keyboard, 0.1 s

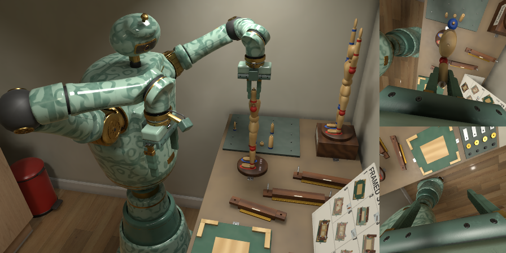R -106 546 700, 1 100 0, -39 1 -92, 110. L 190 568 1065, 0 100 0, 97 0 -25, 19. Base. Camera 953, -4 54 84, 100 7 0

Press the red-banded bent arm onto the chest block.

L> f4 x19
